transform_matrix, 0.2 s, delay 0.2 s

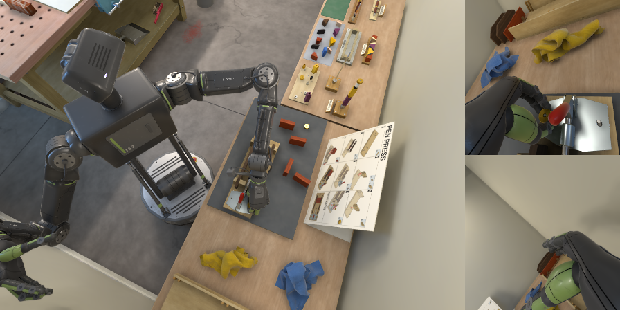R 375 -319 423, 47 88 -9, 88 -47 5, 96, tips 15 -12 123, 21 106 124, 4 106 125, -13 107 122, -28 104 102. L 498 215 54, -6 -12 -99, -89 45 0, 18, tips 16 -32 125, 24 -64 125, 6 -65 125, -10 -43 56, -22 -42 51. Base. Camera 632 49 1030, -33 22 -92, 59 81 -2
right matrix: 0.000 0.880 0.474 0.375 0.101 -0.472 0.876 -0.319 0.995 0.048 -0.089 0.423; gripper: 0.096; thumb: 0.015 -0.012 0.123; index: 0.021 0.106 0.124; middle: 0.004 0.106 0.125; ring: -0.013 0.107 0.122; little: -0.028 0.104 0.102
left matrix: -0.447 -0.893 -0.062 0.498 -0.885 0.451 -0.120 0.215 0.135 0.002 -0.991 0.054; gripper: 0.018; thumb: 0.016 -0.032 0.125; index: 0.024 -0.064 0.125; middle: 0.006 -0.065 0.125; ring: -0.010 -0.043 0.056; little: -0.022 -0.042 0.051
base: 0.000 0.000 0.000

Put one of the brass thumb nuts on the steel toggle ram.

right matrix: -0.001 0.880 0.474 0.375 0.101 -0.472 0.876 -0.319 0.995 0.049 -0.089 0.423
left matrix: -0.767 -0.633 -0.107 0.500 -0.627 0.774 -0.082 0.215 0.135 0.004 -0.991 0.054; gripper: 0.003; thumb: 0.016 -0.041 0.122; index: 0.023 -0.058 0.124; middle: 0.006 -0.061 0.124; little: -0.021 -0.041 0.051
